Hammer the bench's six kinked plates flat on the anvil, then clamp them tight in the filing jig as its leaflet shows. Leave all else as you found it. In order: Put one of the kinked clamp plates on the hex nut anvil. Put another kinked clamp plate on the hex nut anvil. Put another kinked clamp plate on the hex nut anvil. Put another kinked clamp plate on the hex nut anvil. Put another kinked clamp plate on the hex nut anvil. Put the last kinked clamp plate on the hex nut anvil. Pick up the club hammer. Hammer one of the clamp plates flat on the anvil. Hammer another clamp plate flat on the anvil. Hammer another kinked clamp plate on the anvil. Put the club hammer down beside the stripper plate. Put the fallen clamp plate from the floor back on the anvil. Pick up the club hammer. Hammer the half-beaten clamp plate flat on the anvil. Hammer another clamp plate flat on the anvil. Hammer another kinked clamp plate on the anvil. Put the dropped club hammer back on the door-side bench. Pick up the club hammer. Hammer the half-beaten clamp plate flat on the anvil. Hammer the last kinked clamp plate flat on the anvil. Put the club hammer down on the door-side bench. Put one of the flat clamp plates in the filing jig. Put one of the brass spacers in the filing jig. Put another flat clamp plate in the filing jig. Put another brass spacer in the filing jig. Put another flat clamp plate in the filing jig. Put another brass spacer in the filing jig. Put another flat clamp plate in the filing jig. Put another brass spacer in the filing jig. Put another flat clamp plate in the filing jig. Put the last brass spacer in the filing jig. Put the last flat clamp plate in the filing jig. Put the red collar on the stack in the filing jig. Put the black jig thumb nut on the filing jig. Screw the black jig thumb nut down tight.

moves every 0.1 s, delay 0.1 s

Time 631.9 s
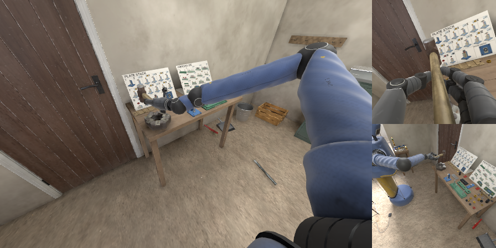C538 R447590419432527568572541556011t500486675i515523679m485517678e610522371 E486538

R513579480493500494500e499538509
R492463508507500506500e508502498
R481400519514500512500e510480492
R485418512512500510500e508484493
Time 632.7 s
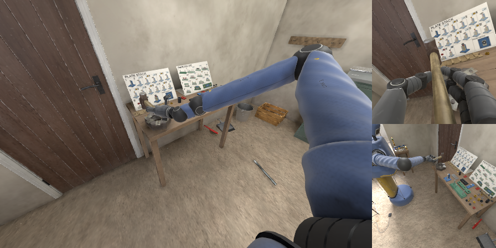C538 R452615413435538565576540552011t500487675i515524679m485518678e610531374 E486538

R481397518514500513500e510476491
R484419510e508486494
R501511492501499500500e505516502
R517596480491500491500e499540510
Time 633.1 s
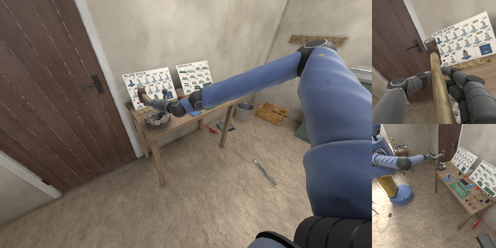C538 R448593417432528568572541556011t500487675i515524679m485518678e611523372 E486538

R515577485493500494500e500534507
R492461506508500507500e507500498
R480398518514500512500e509476492
R484418511511500509500e507484494
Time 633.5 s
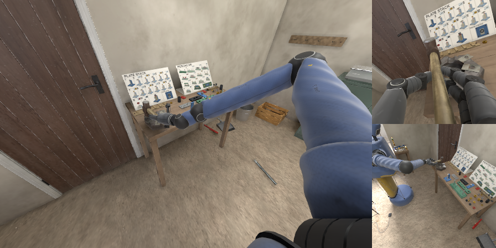C538 R449601415432530567573541555011t500488674i515525679m485519678e610523371 E486538

R502510492501500500500e505515501
R518597479491500491500e498540510
R514577484493500494500e499534508
R492461506507500507500e507500497
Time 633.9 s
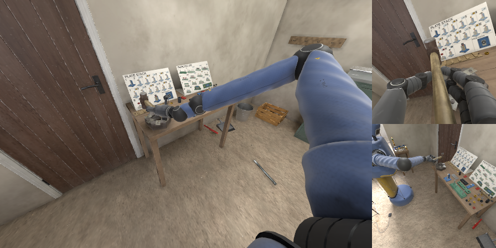C538 R452615413435538565575540552011t500488674i515524679m485518678e610531374 E486538

R480398518514500512500e509477492
R484417511e507485494
R494472499506499504500e506505499
R499494500e506512500
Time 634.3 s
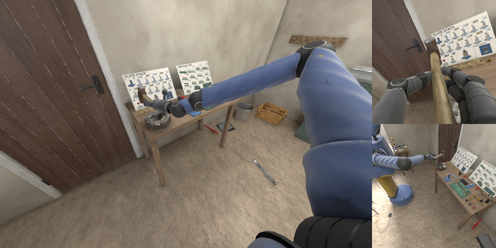C538 R447590417432526568572541556011t500488674i515525679m485518678e611522372 E486538

R499492501504500504500e505509500
R498491499e504510501
Re504512502
Re504512502
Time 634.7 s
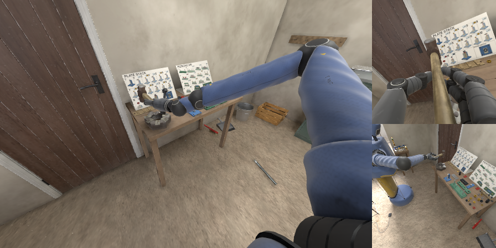C538 R447589418432525568572541556011t500488674i515525679m485518678e611520370 E486538

Re505514502
R496496497505501502500e501514504
R493498495507502502500e495515507
R499535487502502498500e492526510
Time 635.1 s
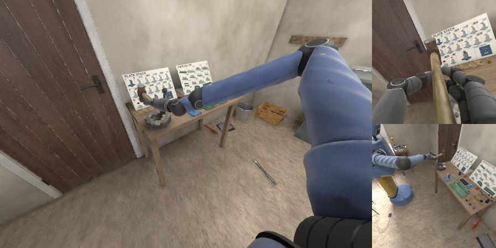C538 R446589417433525570573540556011t500488674i515525679m485518678e609521372 E486538

R514598475492501491500e493544513
R514577480494500493500t500519490i500475491m500481492e499535509
R492463505508500506500e506501499
R480401519514500512500e509479493
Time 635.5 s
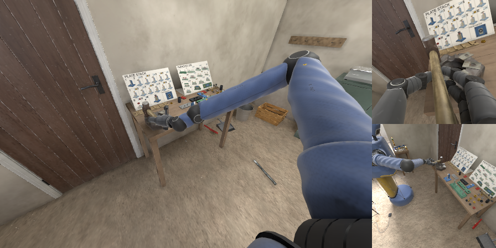C538 R450614412436535568576537553010t500487674i515524679m485516678e607529374 E486538

R483421512511500510500e508486495
R502512492501500500500e505516502
R519596478491500491500e500540509
R515576483e501534507
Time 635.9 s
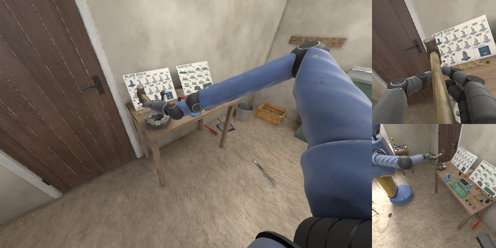C538 R448600415435530570575538554010t500488674i515525679m485517678e607528375 E486538

R491461506507500507500e506499498
R479399519514500512500e508476493
R482417512512500510500e507483494
R501510492502499500500e505514502
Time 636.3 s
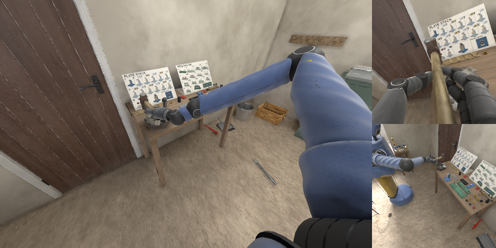C538 R445592416434525571574539555010t500489674i515526680m485516678e607522372 E486538

R519596479491500491500e500541509
R515575484493500494500e501533507
R491462506507500506500e506500498
R479398519514500512500e508476493
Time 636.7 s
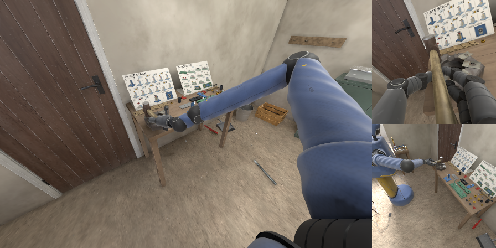C538 R450614412436535568576538552008t500488674i515526680m485513676e607529374 E486538

R483416512512500510500e507483495
R501510491502500500500e505515502
R518594479491500491500e500539509
R515576483493500494500e500534507
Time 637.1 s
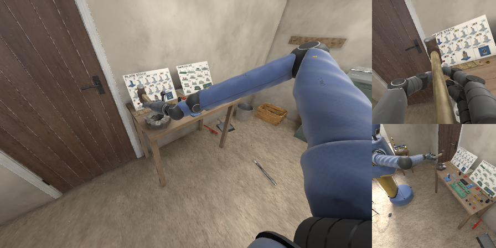C538 R447600415435529570575538554008t500489674i515526680m485514677e607528375 E486538

R491460507508500507500e507498498
R479399518514500512500e508477493
R482415512512500510500e507483495
R501509492502499500500e505514502
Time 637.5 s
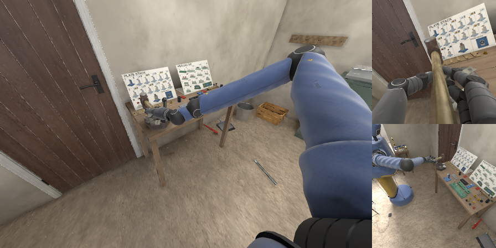C538 R445592416434525571574539555008t500490673i515527680m485513677e607522372 E486538

R519596479491500491500e500540509
R515576484493500493500e501535507
R491461506508500506500e506500498
R479397518515500512500e508476493
